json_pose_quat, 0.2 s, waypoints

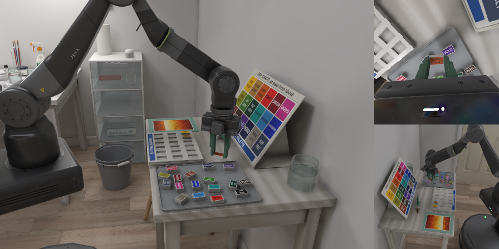R 538 -319 861, 0 -1 -100, 56 -83 1, 30. Base. Camera 2 -936 1292, 51 77 -39, 83 -55 2
{"arm": {"position": [0.538, -0.319, 0.861], "rotation": [0.003, 0.956, 0.294, 0.000], "gripper": 0.030}, "base": [0.000, 0.000, 0.000]}

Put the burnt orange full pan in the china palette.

{"arm": {"position": [0.541, -0.266, 0.861], "rotation": [0.002, 0.933, 0.360, -0.001], "gripper": 0.026}}
